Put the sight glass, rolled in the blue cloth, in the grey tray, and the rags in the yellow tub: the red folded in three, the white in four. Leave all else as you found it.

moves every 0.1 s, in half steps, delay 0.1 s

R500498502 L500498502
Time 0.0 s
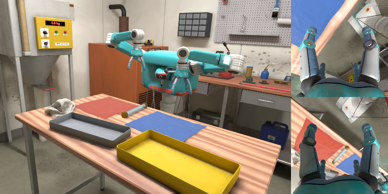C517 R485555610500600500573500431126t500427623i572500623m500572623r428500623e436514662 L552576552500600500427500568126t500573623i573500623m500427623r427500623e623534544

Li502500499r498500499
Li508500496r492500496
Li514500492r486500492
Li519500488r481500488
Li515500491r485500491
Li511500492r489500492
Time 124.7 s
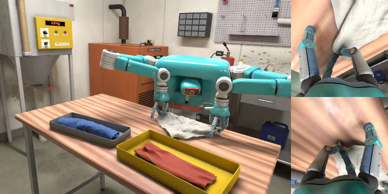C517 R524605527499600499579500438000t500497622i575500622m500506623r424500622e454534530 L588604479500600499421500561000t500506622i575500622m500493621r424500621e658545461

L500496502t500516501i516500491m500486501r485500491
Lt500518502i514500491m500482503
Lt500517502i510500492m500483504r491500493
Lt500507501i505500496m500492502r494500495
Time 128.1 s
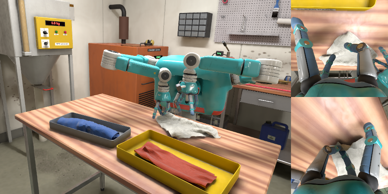C517 R525603525500600500578500438000t500497622i575500622m500506623r424500622e455534530 L545577471494600492401493489035t500524623i594500611m500476623r404500609e620530459

B485499444
B483497437
R498498500500502500500 B483496435
L500498500 B485494439
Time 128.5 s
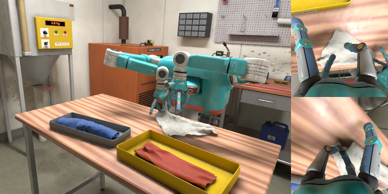C517 R524603536500600500570500429000t500497622i575500622m500506623r424500622e455534551 L537577480493599493400493501035t500524623i594500611m500476623r404500609e608530459

B489492450
B495491466
R500500498
hold
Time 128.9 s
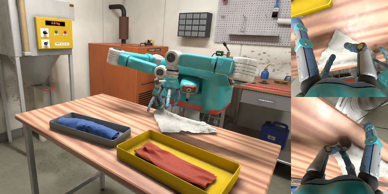C517 R522603546500600500560500420000t500497622i575500622m500506623r424500622e456534569 L528577489492599494401493514035t500524623i594500611m500476623r404500609e597530459

R504496499 L504496501
hold
hold
hold
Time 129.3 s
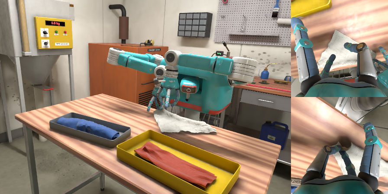C517 R522603546500600500560500420000t500497622i575500622m500506623r424500622e456534570 L528577489492599494401493514035t500524623i594500611m500476623r404500609e596530459

L502504500500488500500 B500500500
L502512500502474500500
L502522500504460499500
L501530496505450497500
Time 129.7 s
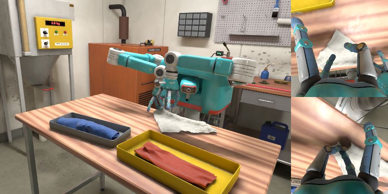C517 R522603546500600500560500420000t500497622i575500622m500506623r424500622e456534570 L528579489493600494400493502035t500524623i594500611m500476623r404500609e596530459

L501534496505444497500
L502534498506442499500
L503534495504442499500
L503534495504442497500
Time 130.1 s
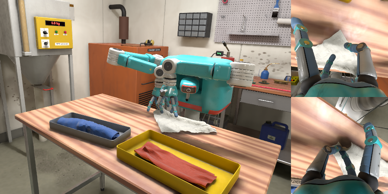C517 R522603546500600500560500420000t500497622i575500622m500506623r424500622e456534570 L528587488497600496408496461035t500524623i594500611m500476623r404500609e595534458

L501532496505442497500
L502530498506446499500
L504524497504458499500
L504516499502470500500
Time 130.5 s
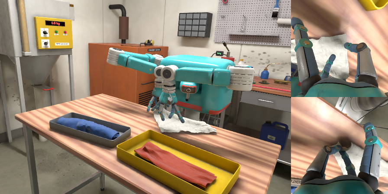C517 R522603546500600500560500420000t500497622i575500622m500506623r424500622e456534570 L528594487500600499431499427035t500524623i594500611m500476623r404500609e595538458

L500506500502484500500
hold
L500498502
L502498502
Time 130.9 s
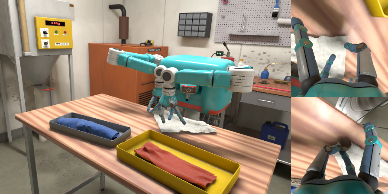C517 R522603546500600500560500420000t500497622i575500622m500506623r424500622e456534570 L528596486500600501439500421035t500524623i594500611m500476623r404500609e595539458

L502500502t500499499i502500498m500502499
L502514500t500499500i503500497m500501500
L500532500i503500498
L500540500t500496499i502500498m500506498r501500500
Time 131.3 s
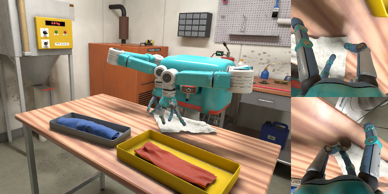C517 R522603546500600500560500420000t500497622i575500622m500506623r424500622e456534570 L529599486500600501439500421033t500523623i593500611m500477623r404500609e595540457

L500538500t500499500i503500497m500501500r499500499
L502532500i502500499m500499500
L500524502r498500498
L500520502r497500497
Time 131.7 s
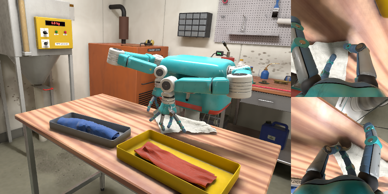C517 R522603546500600500560500420000t500497622i575500622m500506623r424500622e456534570 L528607486500600501439500421030t500522623i597500608m500478623r406500610e595545457

L500516502t500501500
L502508502i501500499
L502502502r498500498
Lt500501501
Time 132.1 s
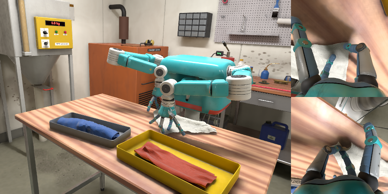C517 R522603546500600500560500420000t500497622i575500622m500506623r424500622e456534570 L528610486500600500439500421031t500522622i595500610m500477623r406500611e594547457

hold
Lm500500501
hold
L502504502t500497501i501500499m500503501
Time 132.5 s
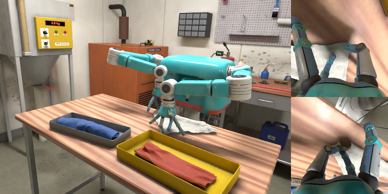C517 R522603546500600500560500420000t500497622i575500622m500506623r424500622e456534570 L528610486500600500439500421031t500522623i595500610m500477623r407500611e594547457

Lt500496500m500505500
Lt500495500m500505500
Lt500495500m500505500
Lt500496500m500505500
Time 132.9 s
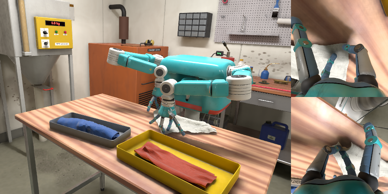C517 R522603546500600500560500420000t500497622i575500622m500506623r424500622e456534570 L528610486499600500439500421022t500518623i595500610m500482623r407500611e594547457

Lt500496500m500505500
Lt500496500m500505500
Lm500504500
Lt500497501m500504501
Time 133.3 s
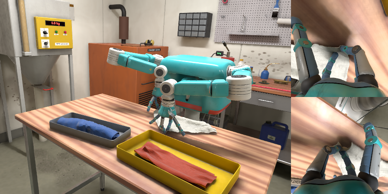C517 R522603546500600500560500420000t500497622i575500622m500506623r424500622e456534570 L528610486500600500439500421011t500512622i595500610m500487623r407500611e594547457

Lt500497501m500504501
Lt500497501m500504501
Lt500496500m500505500
Lt500495500m500505500
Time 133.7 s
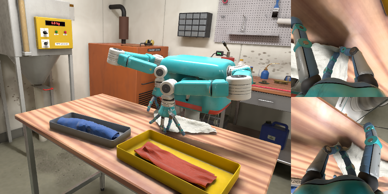C517 R522603546500600500560500420000t500497622i575500622m500506623r424500622e456534570 L528610486500600500439500421003t500508623i595500610m500492623r407500611e594547457

Lt500495500m500503500
Lt500495497m500508496
Lt500485490i499500501m500523485r499500499
Lt500477483i497500503m500533473r502500502
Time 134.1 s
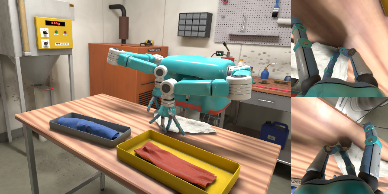C517 R522603546500600500560500420000t500497622i575500622m500506623r424500622e456534570 L528609486499600500439500421000t500506624i595500610m500493624r407500611e594547457

Lt500475481i494500505m500535470r505500504
Li493500505r505500504
Li494500504r505500504
Li495500503r504500503
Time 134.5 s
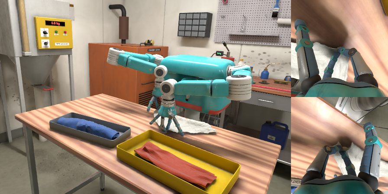C517 R522603546500600500560500420000t500497622i575500622m500506623r424500622e456534570 L528609486499600501439500421000t500506623i588500615m500494623r411500615e594547457

Li494500504r503500502
Lt500476482i494500503
Li494500503
Li496500502r501500501
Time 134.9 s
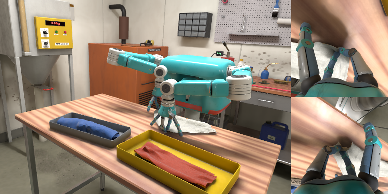C517 R522603546500600500560500420000t500497622i575500622m500506623r424500622e456534570 L528609486500600501439500421000t500505623i582500619m500494624r415500617e594547457

Li495500502r502500501
hold
Lr501500500
Lr502500501
Lr503500502
Lr504500502
hold
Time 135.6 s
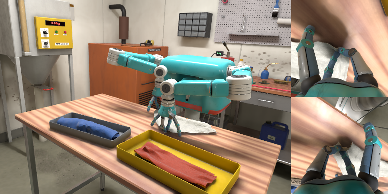C517 R522603546500600500560500420000t500497622i575500622m500506623r424500622e456534570 L528609486499600501439500421000t500505623i576500621m500493624r418500619e594547457

Lr501500500
L502502502r502500501
R500494502 L502486502r503500501
R500488500 L502468500
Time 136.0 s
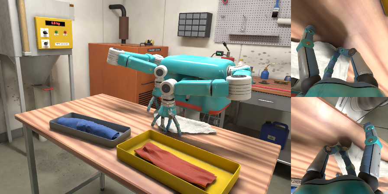C517 R522603546500600500560500420000t500497622i575500622m500506623r424500622e456534570 L528609486500600501439500421000t500505623i576500621m500493624r422500621e594547457

R500484498500498500500 L502452500
R495476495500496500500 L502444498498496500500
R482462483498488502500 L500438490498490502500
R470448471499480504500 L498434482499484504500
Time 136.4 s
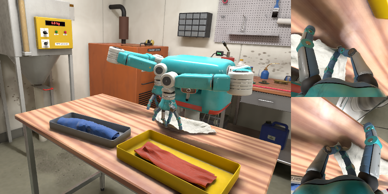C517 R522600545500600500561500421000t500497622i575500622m500506623r424500622e456532571 L528601486500600500440500420000t500505623i576500621m500493624r424500622e595542457

R462438463499474506500 L500432478499482504500
R459434461499472506500 L500432478499480504500
R459432461499472506500 L498432478499478504500
R459432461499472506500 L499432476497478505500
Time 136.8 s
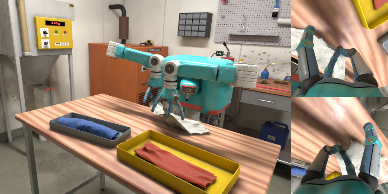C517 R514588538497600499574502432000t500497622i575500622m500506623r424500622e454525576 L528587481496600499451498413000t500505623i576500621m500493624r424500622e598535457

R459434459497472507500 L500432478497480505500
R459434459497470505500 L500434478497480505500
R459434459499470506500 L500434478497478505500
R459434457497470507500 L498434478497478505500
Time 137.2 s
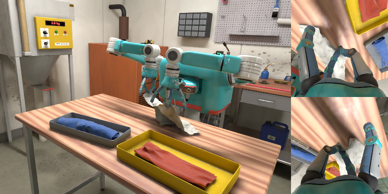C517 R503572527493600496588504452000t500497622i575500622m500506623r424500622e454520579 L527571475493600496467494406000t500505623i576500621m500493624r424500622e600527457

R458434455497470507500e508480500 L498436478497478507500
R458436453496470509500e512476498 L496436478495478507500
R459436451496468509500 L494436481493478507500
R459438449494468509500 L494438481493476506500
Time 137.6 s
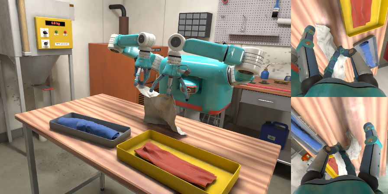C517 R494559517489599492596509472000t500497622i575500622m500506623r424500622e456515579 L526558470489599492484490402000t500505623i576500621m500494624r424500622e601521459

R457438450493468507500 L494438481493476506500
R457438450493466507500 L494438481493478507500
R459438449496466509500 L496438480493478507500
R462442453496470509500 L496442482493478507500
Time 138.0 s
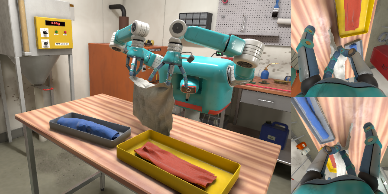C517 R484546505486598485599513496000t500497622i575500622m500506623r424500622e459513576 L525545466486598485502485401000t500504623i576500621m500494624r424500622e601514462

R470452461495476507500 L495454487495482505500
R479466476495484505500 L496466493496488503500
R490482490496492503500 L500482498
hold
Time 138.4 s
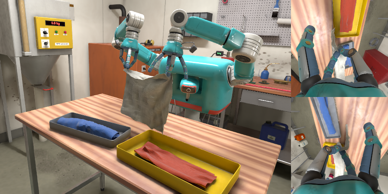C517 R478538498485597481598517510000t500497622i575500622m500506623r424500622e463510572 L524537463485597481513483402000t500504623i576500621m500494624r424500622e600509465

L502498502500500500500
hold
hold
hold
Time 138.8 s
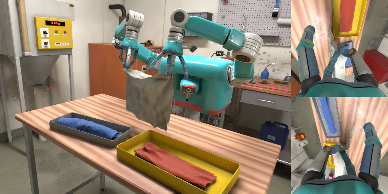C517 R478537498485597480598518511000t500497622i575500622m500506623r424500622e463510572 L524536463485597480514483403000t500504623i576500621m500494624r424500622e600509465

hold
hold
hold
hold
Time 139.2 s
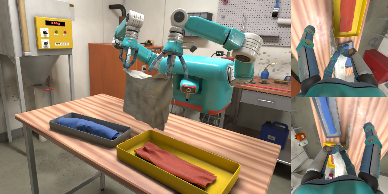C517 R478537498485597480598518511000t500497622i575500622m500506623r424500622e463510573 L524536463485597481514483403000t500504623i576500621m500494624r424500622e600509465

hold
hold
hold
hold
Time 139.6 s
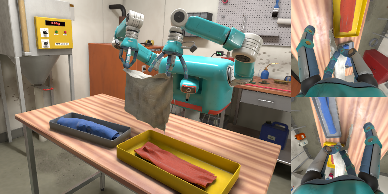C517 R478537498485597480598518511000t500497622i575500622m500506623r424500622e463510573 L524536463485597481514483403000t500504623i576500621m500494624r424500622e600509465

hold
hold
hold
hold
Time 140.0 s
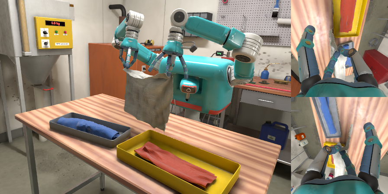C517 R478537498485597480598517511000t500497622i575500622m500506623r424500622e463510573 L524536463485597481514483403000t500504623i576500621m500494624r424500622e600509465

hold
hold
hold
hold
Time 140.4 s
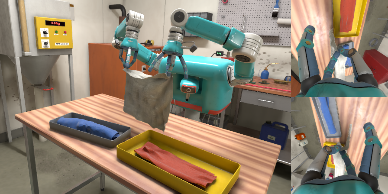C517 R478537498485597480598517511000t500497622i575500622m500506623r424500622e463510573 L524536463485597481514483403000t500504623i576500621m500494624r424500622e600509465

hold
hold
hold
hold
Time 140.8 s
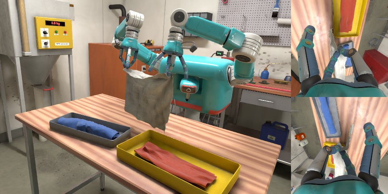C517 R478537498485597480598517511000t500497622i575500622m500506623r424500622e463510573 L524536463485597481514483403000t500504623i576500621m500494624r424500622e600509465

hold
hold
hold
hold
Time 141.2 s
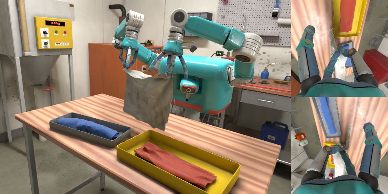C517 R478537498485597480598517511000t500497622i575500622m500506623r424500622e463510573 L524536463485597481514483403000t500504623i576500621m500494624r424500622e600509465

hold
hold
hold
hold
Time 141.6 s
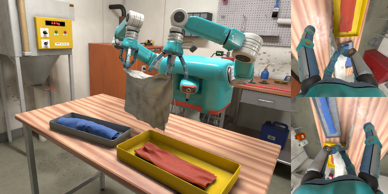C517 R478537498485597480598517511000t500497622i575500622m500506623r424500622e463510573 L524536463485597481514483403000t500504623i576500621m500494624r424500622e600509465

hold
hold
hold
R503518504502498500500 L503518505502500500500
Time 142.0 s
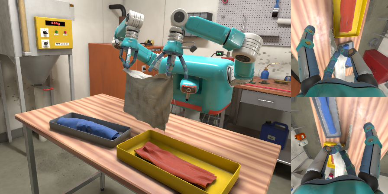C517 R478537498485597480598517511000t500497622i575500622m500506623r424500622e463510573 L524536463485597481514483403000t500504623i576500621m500494624r424500622e600509465

R506542509505498497500e489514504 L506540509504500497500
R511558514505500497500 L513556514505500495500
R517560521505502497500 L517562521505500497500
R525562532505500495500 L525562534505500497500e521520483
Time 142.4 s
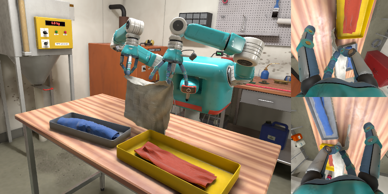C517 R479547500487598483598515512000t500497622i575500622m500506623r424500622e461513573 L525546465487598483514485402000t500504623i576500621m500494624r424500622e601512463

R531560541 L533560542
R534558548504500497500 L536558548504500497500
R539558551 L539558551504500497500
R539558551504500497500 L539558551504500497500
